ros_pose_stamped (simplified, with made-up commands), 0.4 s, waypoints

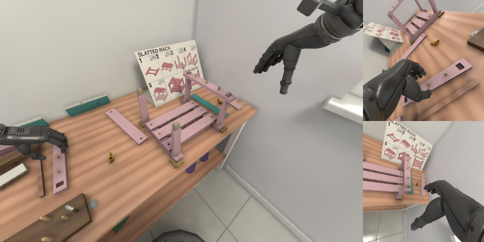R 467 -327 1088, 0 0 -100, 100 0 0, 96, tips 15 -12 123, 21 106 124, 4 106 125, -13 107 122, -28 104 102. L 485 387 833, 0 0 -100, -41 91 0, 44, tips 15 -17 125, 21 -76 125, 4 -76 125, -12 -77 122, -28 -79 110. Base. Camera 163 -14 1264, 69 -14 -71, -17 -99 3
right_pose: {position: {x: 0.4667, y: -0.3266, z: 1.0883}, orientation: {x: 0.707, y: 0.707, z: 0.000, w: 0.001}}
right_gripper: {position: 0.0960}
right_thumb: {thumb_x: 0.0149, thumb_y: -0.0120, thumb_z: 0.1231}
right_index: {index_x: 0.0211, index_y: 0.1057, index_z: 0.1242}
right_middle: {middle_x: 0.0039, middle_y: 0.1063, middle_z: 0.1253}
right_ring: {ring_x: -0.0125, ring_y: 0.1067, ring_z: 0.1216}
right_little: {little_x: -0.0281, little_y: 0.1044, little_z: 0.1022}
left_pose: {position: {x: 0.4853, y: 0.3873, z: 0.8331}, orientation: {x: 0.208, y: -0.978, z: 0.001, w: 0.000}}
left_gripper: {position: 0.0440}
left_thumb: {thumb_x: 0.0150, thumb_y: -0.0173, thumb_z: 0.1246}
left_index: {index_x: 0.0210, index_y: -0.0763, index_z: 0.1253}
left_middle: {middle_x: 0.0042, middle_y: -0.0764, middle_z: 0.1253}
left_ring: {ring_x: -0.0124, ring_y: -0.0771, ring_z: 0.1217}
left_little: {little_x: -0.0276, little_y: -0.0792, little_z: 0.1095}
base: {forward: 0.0000, left: 0.0000, turn_left: 0.000}

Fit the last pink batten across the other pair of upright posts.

right_pose: {position: {x: 0.4666, y: -0.3265, z: 1.0884}, orientation: {x: 0.707, y: 0.707, z: 0.001, w: 0.001}}
left_pose: {position: {x: 0.4854, y: 0.3881, z: 0.8044}, orientation: {x: 0.213, y: -0.977, z: 0.001, w: 0.000}}
left_thumb: {thumb_x: 0.0151, thumb_y: -0.0173, thumb_z: 0.1247}
left_index: {index_x: 0.0210, index_y: -0.0764, index_z: 0.1253}
left_middle: {middle_x: 0.0042, middle_y: -0.0757, middle_z: 0.1252}
left_ring: {ring_x: -0.0124, ring_y: -0.0772, ring_z: 0.1217}
left_little: {little_x: -0.0275, little_y: -0.0794, little_z: 0.1095}
base: {forward: 0.0000, left: -0.0001, turn_left: 0.000}
